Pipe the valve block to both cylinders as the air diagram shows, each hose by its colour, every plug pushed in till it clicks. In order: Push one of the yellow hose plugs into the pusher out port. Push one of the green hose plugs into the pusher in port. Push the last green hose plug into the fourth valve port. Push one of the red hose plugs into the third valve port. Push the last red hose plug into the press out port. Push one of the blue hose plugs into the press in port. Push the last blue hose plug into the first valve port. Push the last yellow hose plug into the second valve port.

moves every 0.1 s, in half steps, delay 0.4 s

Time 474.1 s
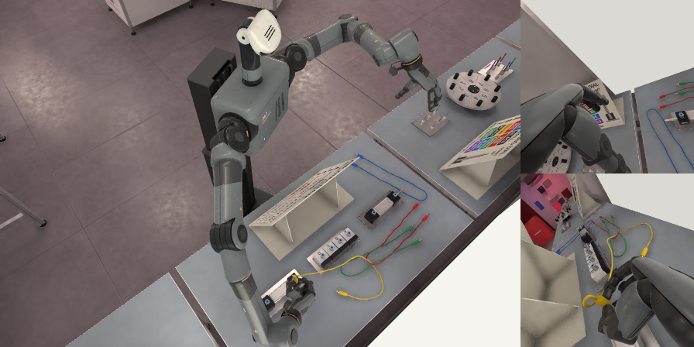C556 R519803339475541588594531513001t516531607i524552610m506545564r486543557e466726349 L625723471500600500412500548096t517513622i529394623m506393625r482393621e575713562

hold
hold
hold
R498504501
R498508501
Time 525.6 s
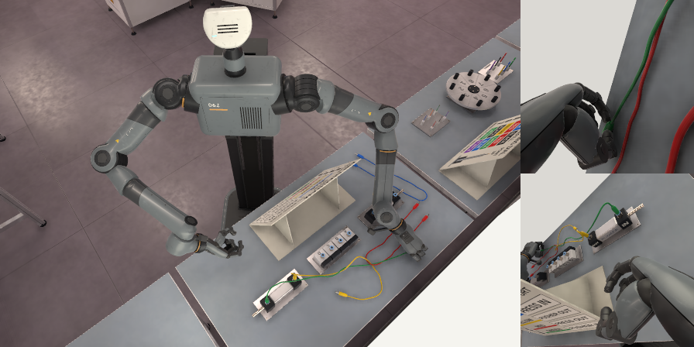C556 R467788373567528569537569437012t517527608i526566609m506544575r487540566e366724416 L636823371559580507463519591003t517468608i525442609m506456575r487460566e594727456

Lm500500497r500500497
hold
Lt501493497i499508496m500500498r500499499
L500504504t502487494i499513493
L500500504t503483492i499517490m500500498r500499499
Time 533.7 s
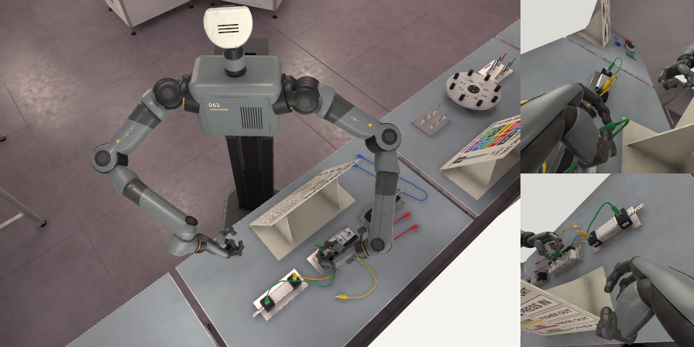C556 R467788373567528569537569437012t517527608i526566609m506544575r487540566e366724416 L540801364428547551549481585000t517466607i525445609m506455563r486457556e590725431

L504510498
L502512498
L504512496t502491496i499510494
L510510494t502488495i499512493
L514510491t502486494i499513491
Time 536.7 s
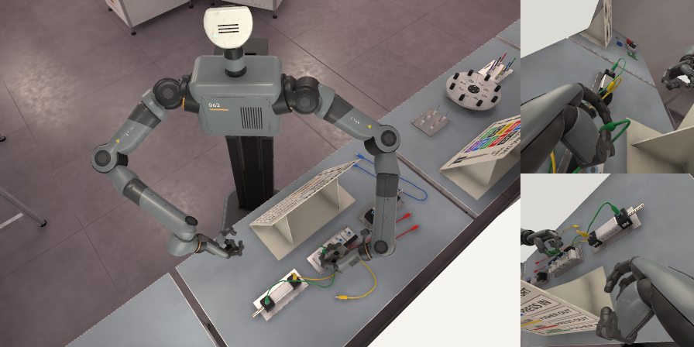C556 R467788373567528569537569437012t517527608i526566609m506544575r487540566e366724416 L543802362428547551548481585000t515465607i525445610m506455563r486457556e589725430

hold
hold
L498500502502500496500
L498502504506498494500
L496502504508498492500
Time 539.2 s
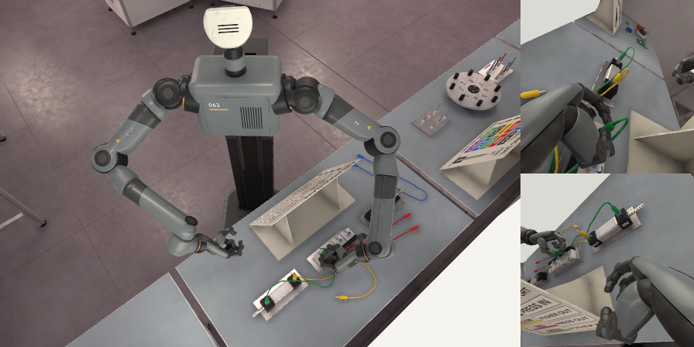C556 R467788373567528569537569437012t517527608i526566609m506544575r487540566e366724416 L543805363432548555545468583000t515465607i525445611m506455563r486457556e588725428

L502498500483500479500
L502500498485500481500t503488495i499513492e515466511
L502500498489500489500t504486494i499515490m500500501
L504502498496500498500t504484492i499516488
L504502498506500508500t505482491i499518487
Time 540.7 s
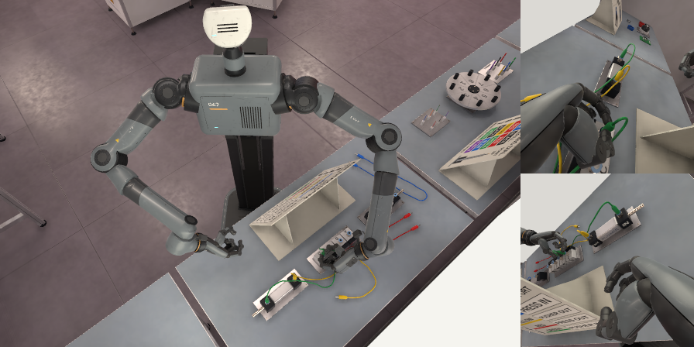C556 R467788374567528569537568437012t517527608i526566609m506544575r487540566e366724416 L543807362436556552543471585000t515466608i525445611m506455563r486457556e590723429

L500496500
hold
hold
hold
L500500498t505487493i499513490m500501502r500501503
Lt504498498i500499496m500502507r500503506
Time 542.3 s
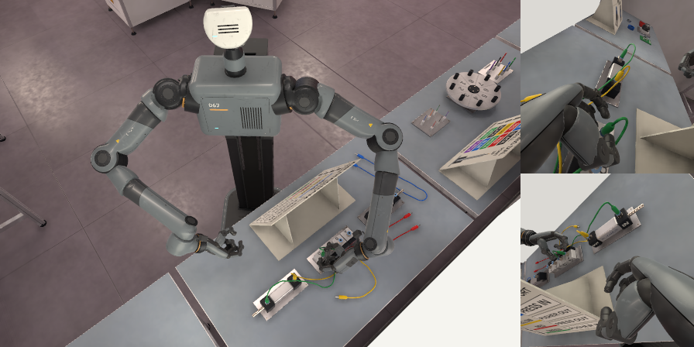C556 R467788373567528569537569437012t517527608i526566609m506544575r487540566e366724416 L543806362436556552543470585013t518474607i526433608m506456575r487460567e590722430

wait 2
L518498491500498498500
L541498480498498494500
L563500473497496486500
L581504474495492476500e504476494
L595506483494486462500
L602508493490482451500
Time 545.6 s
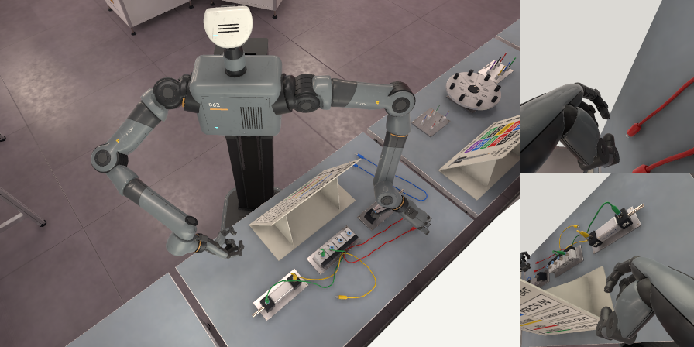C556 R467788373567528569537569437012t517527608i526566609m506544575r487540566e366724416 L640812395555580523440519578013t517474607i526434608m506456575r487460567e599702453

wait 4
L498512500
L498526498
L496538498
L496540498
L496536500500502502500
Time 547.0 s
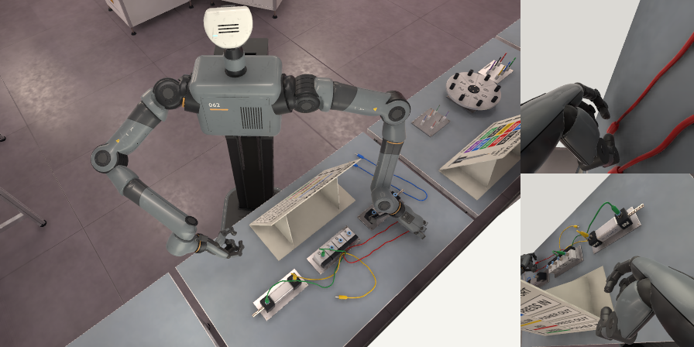C556 R467788373567528569537569437012t517527608i526566609m506544575r487540566e366724416 L640821394555580523440519578013t517474607i526434608m506456575r487460567e598711453

hold
Lt502500501
hold
Lt503500501
Lt502498501i500502500
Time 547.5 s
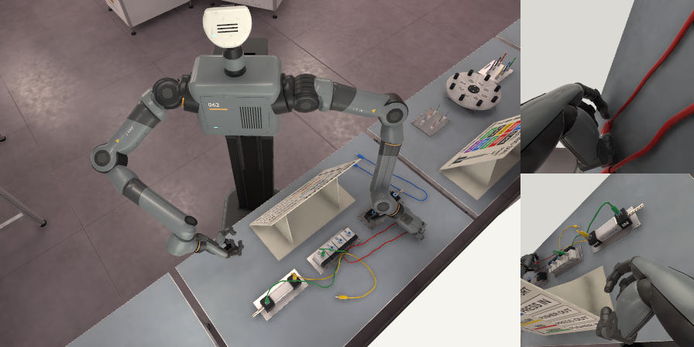C556 R467788373567528569537568437012t517527608i526566609m506544575r487540566e366724416 L640823394555580523440519578012t516473607i526434608m506456575r487460567e598714453

Lt501496501i499504501
Li499504501
Li499505500
Lt501497500i499505500
Li499505500
Lt501497500i499505500
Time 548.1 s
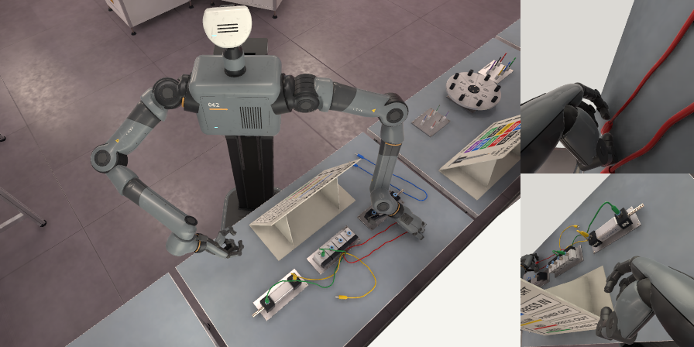C556 R467788373567528569537568437012t517527608i526566609m506544575r487540566e366724416 L639823394555580523440519578010t516472607i526436609m506456575r487460567e598714453

Lt501497500i500505500
Lt501497500i500505500
Lt501501500i500501500
Lt501499499i500503498m500500499r500500499
Lt501497498i500504497m500500497r500500497
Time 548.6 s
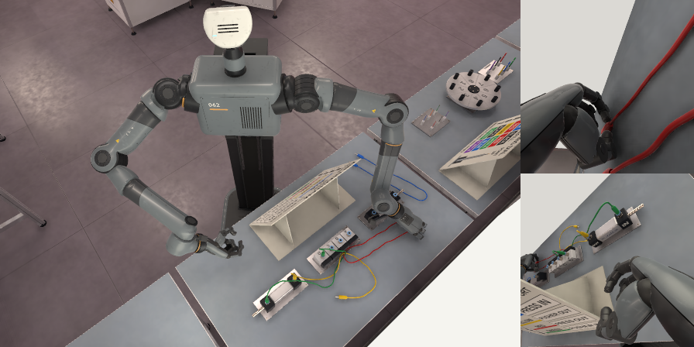C556 R467788373567528569537569437012t517527608i526566609m506544575r487540566e366724416 L640823394555580522440519578003t517468608i525441609m506456575r487460567e598714453

hold
Lt500497499i500504499m500500497r500500497
Lm500500497r500500497
Lm500500497r500500497
Lm500500497r500500497
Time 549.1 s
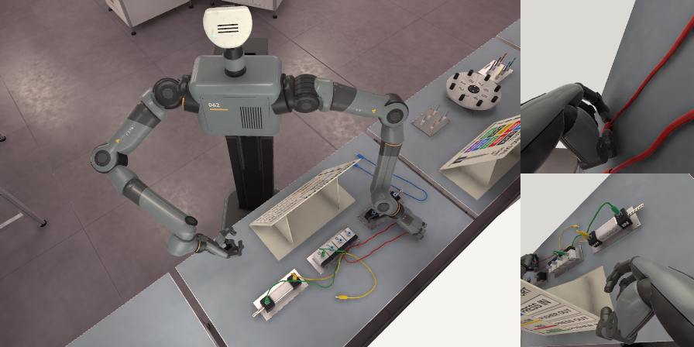C556 R467788373567528569537569437012t517527608i526566609m506544575r487540566e366724416 L640823394555580522440519578001t517467607i525443609m506456574r487460566e598714453

hold
Lm500500497r500499498
hold
hold
L500508506t501492497i499508496
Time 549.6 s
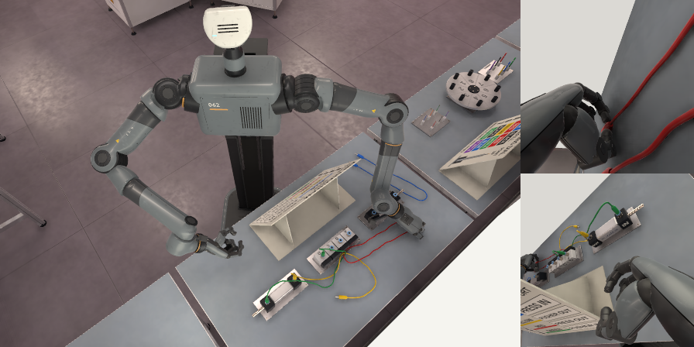C556 R467788373567528569537569437012t517527608i526566609m506544575r487540566e366724416 L640823394555580522440519578001t517467607i525443609m506456568r487459560e598714453

L500510508502498500500t502486493i499514492
L498506510t503482491i499517489m500500499r500499499
L498500508m500499498r500499498
L500492506
L502482504i499518488
L500474500t505487494i499515491m500500499r500499499
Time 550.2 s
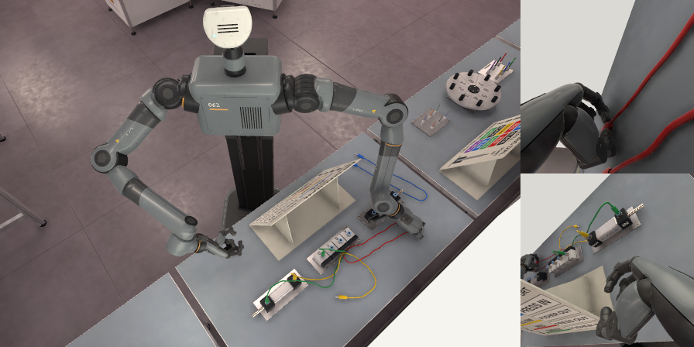C556 R467788373567528569537569437012t517527608i526566609m506544575r487540566e366724416 L640823394555580523440520577000t516466607i525443608m506456566r487458559e598714453

L498476500t505491496i499511494m500500498r500499499
L500484500t504493497i499509495
Lt504493497
hold
hold
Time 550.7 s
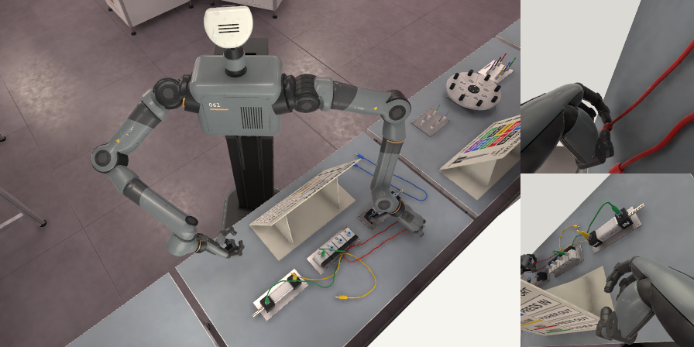C556 R467788373567528569537569437012t517527608i526566609m506544575r487540566e366724416 L640819395555580523440519578000t514465607i525444609m506455564r486457557e599711453

hold
L497480490
L493462478
L486450459502500500500
L473448445504500502500
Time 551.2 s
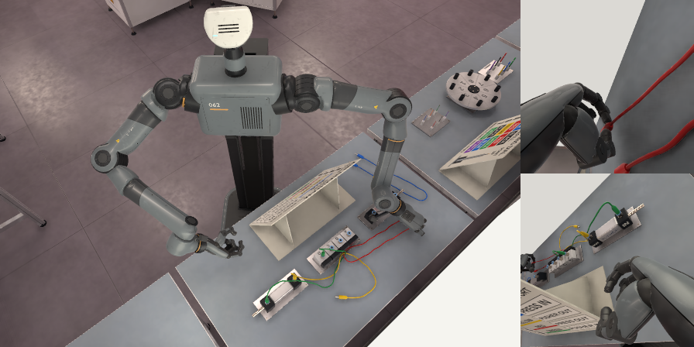C556 R467788373567528569537569437012t517527608i526566609m506544575r487540566e366724416 L640818395555580523440519578000t516466607i525444610m506455562r486457556e599709453

L458450428509496512500
L446454419517492523500
L438460421520490533500t503491496i499510494m500500501
L431468429520488543500
L431474439516490551500t503489495i499511492
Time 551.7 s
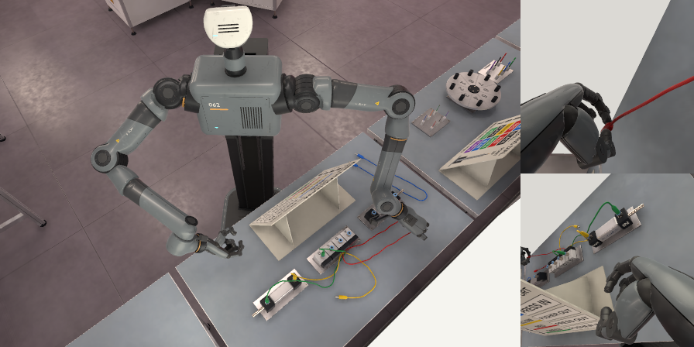C556 R467788373567528569537569437012t517527608i526566609m506544575r487540566e366724416 L635807385553581525439516578000t516466607i525444610m506455562r486457556e599703451

L432478451509494555500t504488494i499513491e495490472
L436482461503496554500t504486493i499515490e497486478
L439484469497500554500t504484492i499516489
L441486475493502556500t505482490i499518487
L443488481489506554500
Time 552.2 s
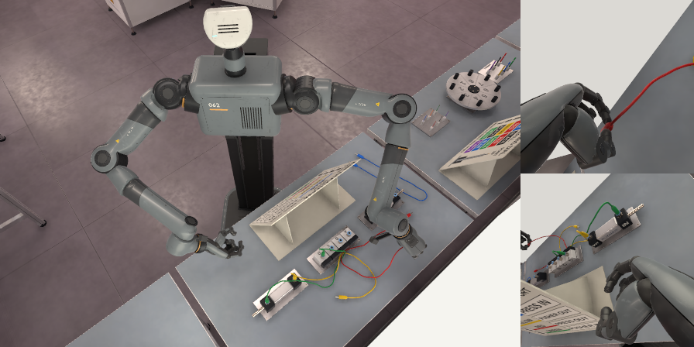C556 R467788373567528569537569437012t517527608i526566609m506544575r487540566e366724416 L616798366518589542434479572000t516466607i525444609m506455563r486457556e598702443

L445492487485510553500
L448496493485512551500
L450498498484514549500
L450500500484516549500
L452502502484518549500
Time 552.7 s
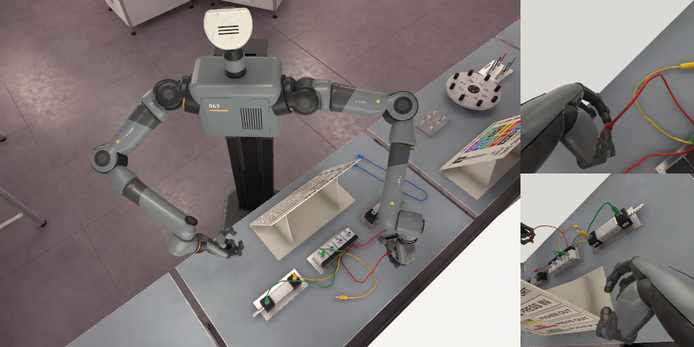C556 R467788373567528569537569437012t517527608i526566609m506544575r487540566e366724416 L598795359474589538455454576000t516466607i525444609m506455563r486457556e598699440

L450504504482520547500
L450506508482524547500
L449508512482526545500
L447512513484526543500
L447514515486524537500
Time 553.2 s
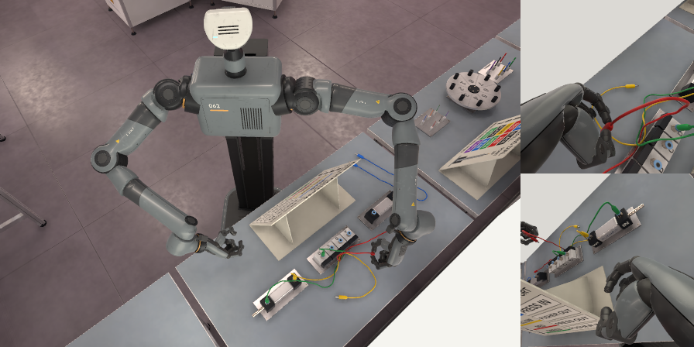C556 R467788373567528569537569437012t517527608i526566609m506544575r487540566e366724416 L583793358442575532490454588000t516466607i525444609m506455563r486457556e598702441

L449520518489520529500
L453522518491514522500t505484492i499516488
L463520516495508512500t504488494i499513491m500500499
L477516513498504504500t504493497i499509494
L488510507
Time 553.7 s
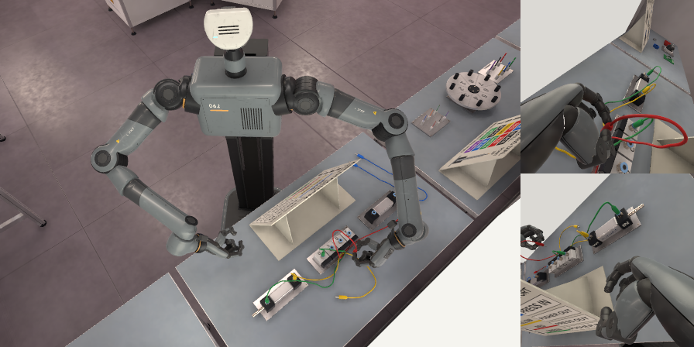C556 R467788373567528569537569437012t517527608i526566609m506544575r487540566e366724416 L567796361425553538528473592000t516466607i525444609m506455563r486457556e594721440

hold
Lm500500501
hold
L500500502
L500502508498494500500
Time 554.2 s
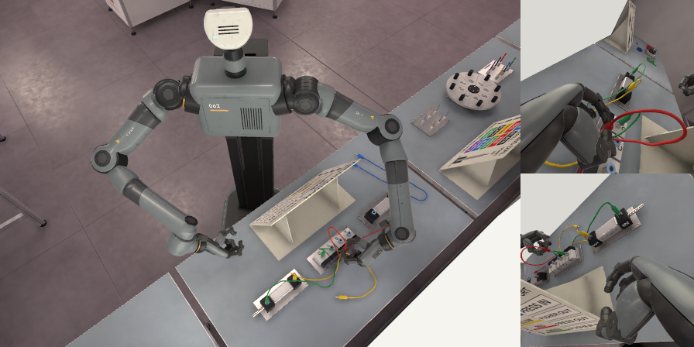C556 R467788373567528569537569437012t517527608i526566609m506544575r487540566e366724416 L561799364423550540533477592000t517466608i525444609m506455562r486457556e593725441

L497502516496488498500
L491502522496482498500
L485500523494480500500
L479502519494478500500e507488552
L473502513494478498500e503496554
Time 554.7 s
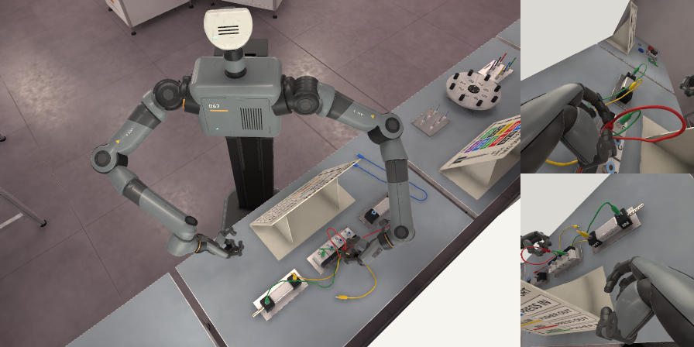C556 R467788373567528569537569437012t517527608i526566609m506544575r487540566e366725416 L561800365422550537530477593000t517467608i525444609m506455563r486457556e593725442

L472502509494480498500e502500546
L474502507494482500500e502498534
L482504503496488500500e501498522
L490504502498494500500
hold
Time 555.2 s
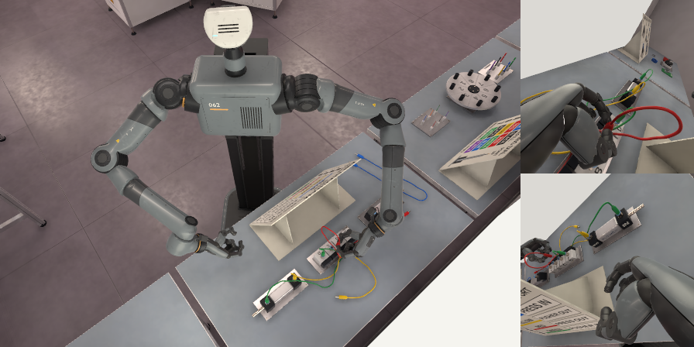C556 R467788373567528569537569437012t517527608i526566609m506544575r487540566e366724416 L556800369418554520511482598000t518467608i525444609m506455563r486457556e596720454

L498502500t501492496
hold
hold
hold
hold
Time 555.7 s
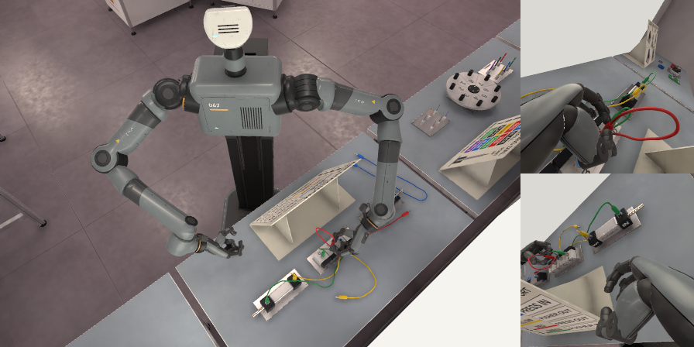C556 R467788373567528569537569437012t517527608i526566609m506544575r487540566e366724416 L552801369417554512504484599000t518467608i525444609m506455563r486457556e596720459

hold
hold
hold
hold
hold
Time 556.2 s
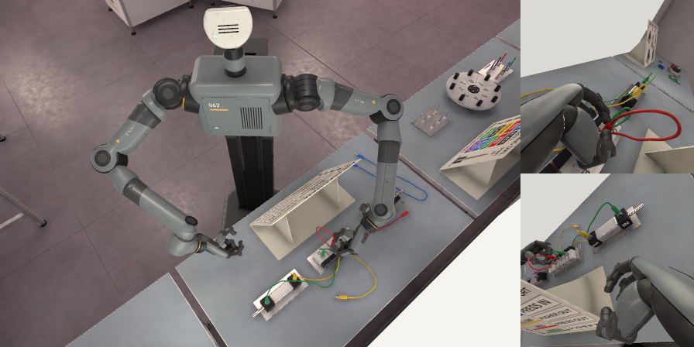C556 R467788373567528569537569437012t517527608i526566609m506544575r487540566e366724416 L552801369417554512504484599000t517466607i525444609m506455563r486457556e596721459

L496500496500496498500
L491500490500492498500
L489500485502492498500
L487498485502492498500
L489498487502492500500
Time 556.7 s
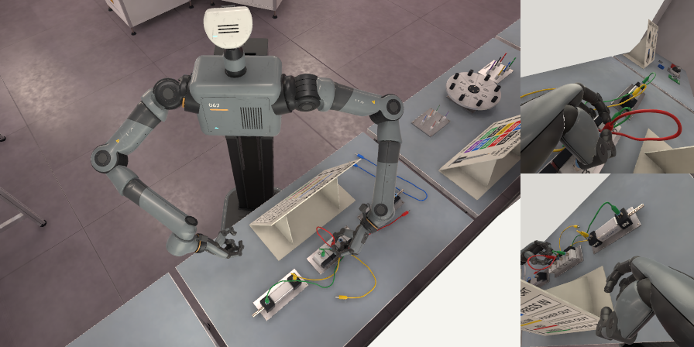C556 R467788373567528569537569437012t517527608i526566609m506544575r487540566e366724416 L552801369417554511503484599000t517467607i525444609m506455563r486457556e596721459

L492500494502492500500
L496500496
L500500500
L504500504
L508500508
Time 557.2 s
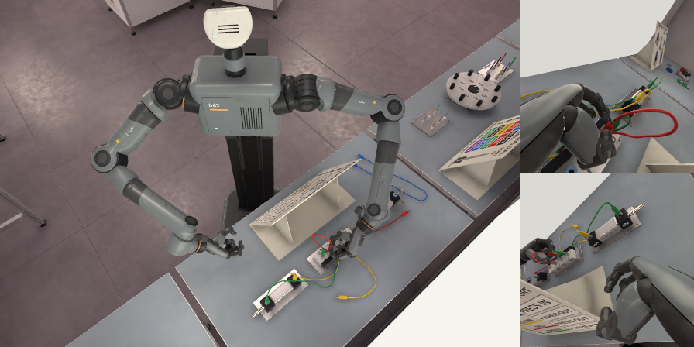C556 R467788373567528569537569437012t517527608i526566609m506544575r487540566e366724416 L549801366417555506496482598000t517467607i525444609m506455563r486457556e597719458

L511500513
L513500517
L511500515e499502518
L507500510e497508518
Le498508510
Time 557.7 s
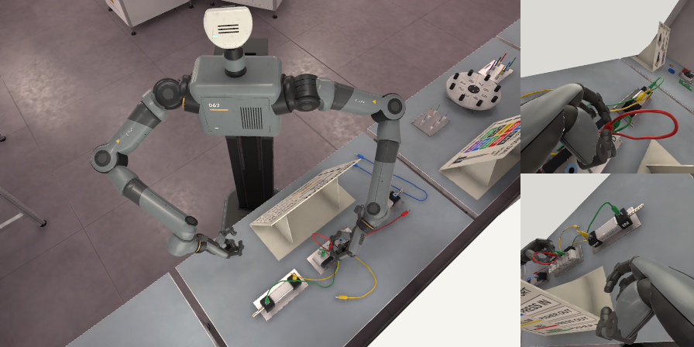C556 R467788373567528569537569437012t517527608i526566609m506544575r487540566e366724416 L550801366417555505494482598000t517467607i525444609m506455563r486457556e597719458

L500500502
hold
hold
L500500500
L500504498502500500500
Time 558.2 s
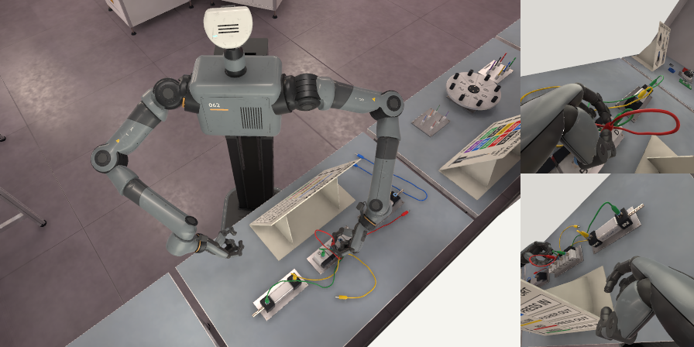C556 R467788373567528569537569437012t517527608i526566609m506544575r487540566e366724416 L552801369417555505494482598000t516467607i525444609m506455563r486457556e597719462

L500510500
L500514500
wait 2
Lt502490496i499510493
Lt503488495i499512492
L500502500500500498500t503485493i499514490
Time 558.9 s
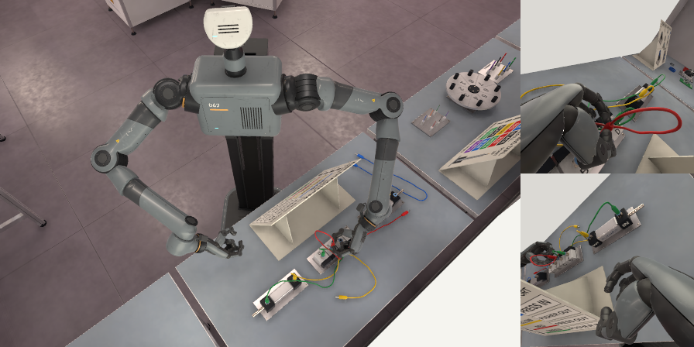C556 R467788373567528569537569437012t517527608i526566609m506544575r487540566e366724416 L552803369417555506494481598001t517467607i525444609m506455563r486457556e596721462

L500502500497500488500t504483492i499516489
L500502502495500480500t504482491i499517487
L500502502495500476500
L502502500495500474500
L502502500497500484500
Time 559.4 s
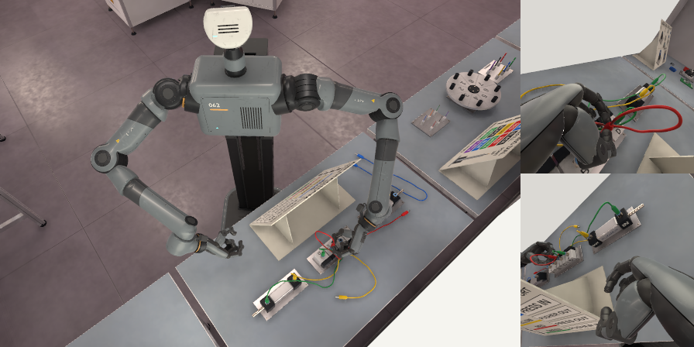C556 R467788373567528569537569437012t517527608i526566609m506544575r487540566e366724416 L552803369417555506494482598001t517467607i525444609m506455563r486457556e596721462

L502502500498500496500
L502502500502500510500t503483492i499516489
L502504500503500520500t504482491i499517488
L502510500
L500516500500500506500
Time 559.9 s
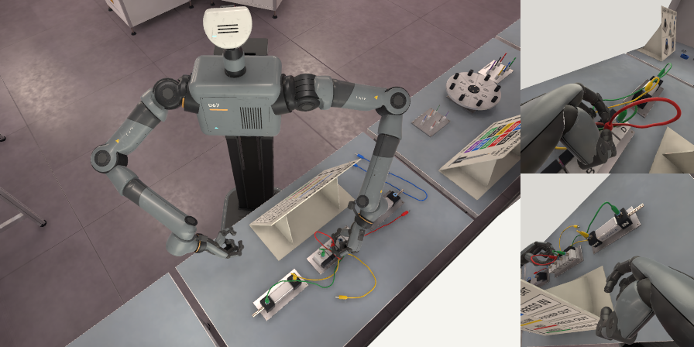C556 R467788373567528569537569437012t517527608i526566609m506544575r487540566e366724416 L552804369429570503491487599000t517467607i525444609m506455563r486457556e599710458

L500520502
L500522502
hold
hold
L500504502
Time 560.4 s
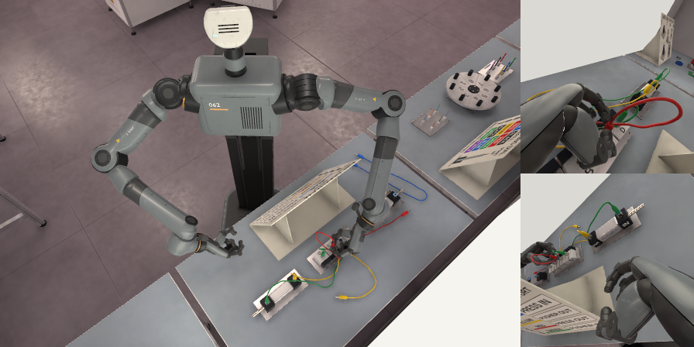C556 R467788373567528569537568437012t517527608i526566609m506544575r487540566e366724416 L552805369423563503493486599001t517467607i525444609m506455563r486457556e597718461

L500498500
L500496500
Lt503481490
Lt502485492i499514491
Lt502489494i499511493m500500499
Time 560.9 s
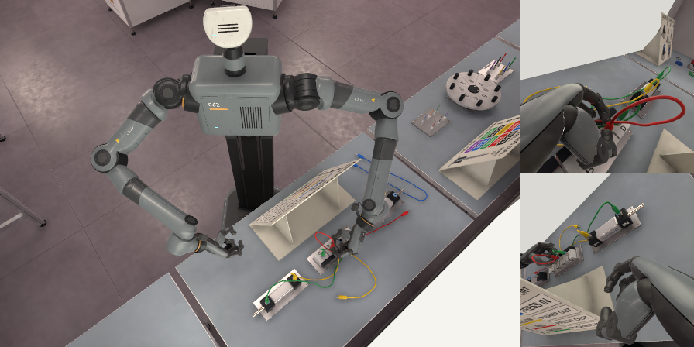C556 R467788373567528569537569437012t517527608i526566609m506544575r487540566e366724416 L552806369423563503493486599001t518467607i525444609m506455563r486457556e597719461

Lt502490495i499510494
Lt502489495i499511493
Lt501494498i499506497
Lt500499500i500501500m500500501
Lt500501500i500499500
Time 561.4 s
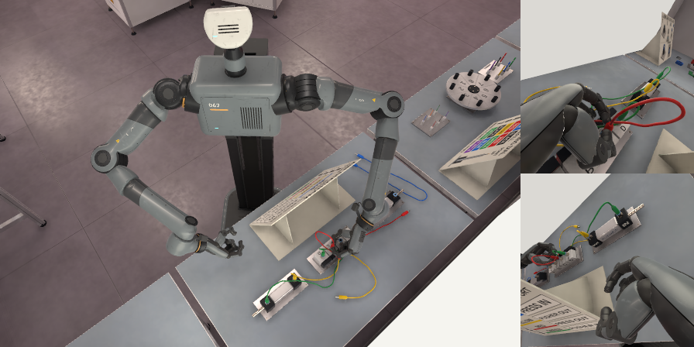C556 R467788373567528569537569437012t517527608i526566609m506544575r487540566e366724416 L552806369422563504493485599000t517467607i525444609m506455563r486457556e597719462

Lt500502500i500498500
Lt500502499i500497499
Lt500503500i500497500
Lt501508501i501491500m500501504r500502504
Lt501506501i501493500m500500506r500501505
Lt501502500m500500506r500501505
Lm500500506r500501505
Lm500501505r500501505
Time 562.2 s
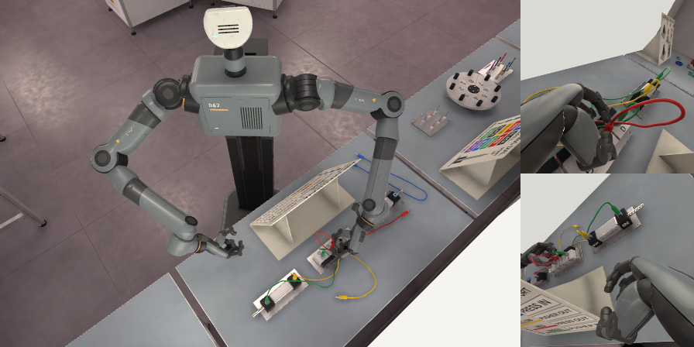C556 R467788373567528569537569437012t517527608i526566609m506544575r487540566e366724416 L552805369422563504493485599006t516470608i525440609m506455564r486457556e597719462

Lm500501504r500501504
hold
hold
L518498491t500504500i500496500r500500501
L537494478
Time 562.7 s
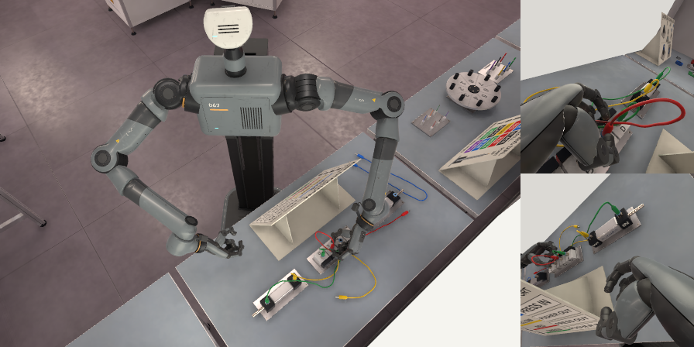C556 R467788373567528569537569437012t517527608i526566609m506544575r487540566e366724416 L552805369422563504493485599012t517474608i526434609m506456573r487459565e597719462

L548490456e497510472
L555486439502498498500e496510456
L565482435514490495500i500499500e501490446
L571482443528482493500e505466442
L570484467539476490500e508446450
L562490493545474486500
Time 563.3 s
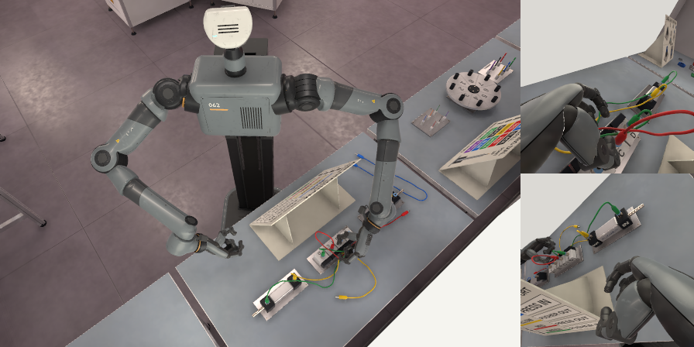C556 R467788373567528569537569437012t517527608i526566609m506544575r487540566e366724416 L561804362422563503493485599017t517477608i526430609m506457574r487459567e596721456

L555494513547472484500
L551496521545472484500
L549500526545472484500
L547502530545472484500
L546502534545472480500
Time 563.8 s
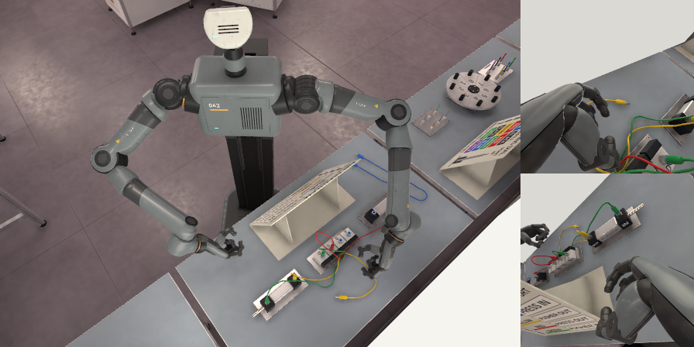C556 R467788373567528569537569437012t517527608i526566609m506544575r487540566e366724416 L577801353426566509476460588018t517478608i526430609m506457574r487459567e597712446

L546502538545472478500
L544502542543474476500
L544504546541476474500
L544506548539476472500
L546508550540478468500
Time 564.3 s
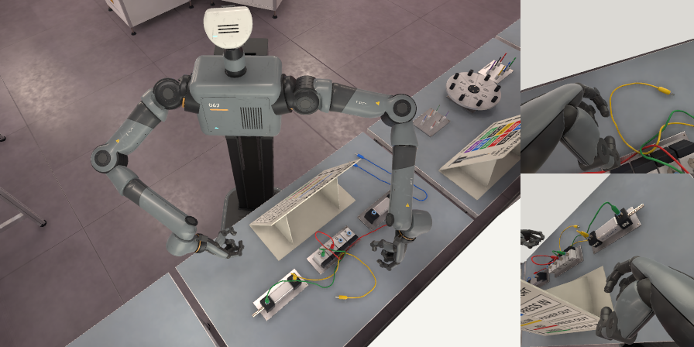C556 R467788373567528569537569437012t517527608i526566609m506544575r487540566e366724416 L591801361432571520448435555018t517478608i526430609m506457574r487459567e598703442

L545510554538480466500
L545510558536480462500
L545510562532484460500
L547512566530488457500
L549514570526490453500
